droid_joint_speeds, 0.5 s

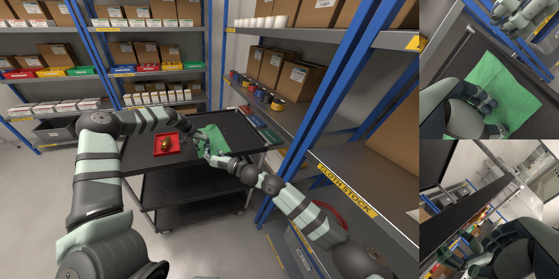R joints 71 3 103 80 16 1 161, 518 264 922, 74 66 -14, -67 74 -5, 30, tips 13 18 104, 17 60 105, 4 61 105, -11 61 102. L joints 132 52 28 82 26 -32 -88, 562 361 865, -1 2 -100, -75 66 2, 25, tips 13 -21 105, 18 -58 106, 3 -58 106, -10 -58 102. Torso joints 615. Head 32 39. Camera 128 47 1360, 66 41 -63, 52 -85 0

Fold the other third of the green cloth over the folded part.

[0.00, 0.00, 0.00, -0.01, 0.00, -0.01, 0.00, 0.63, 0.000, 0.000, 0.000, 0.000, 0.000, 0.000, 0.000, 0.000, 0.000, 0.000, 0.000, 0.000, -0.04, 0.00, 0.00, -0.01, -0.03, 0.01, 0.00, 0.69, 0.000, 0.000, 0.000, -0.002, 0.002, 0.000, 0.000, 0.000, 0.000, 0.000, 0.000, 0.000, 0.000, 0.00, 0.00]
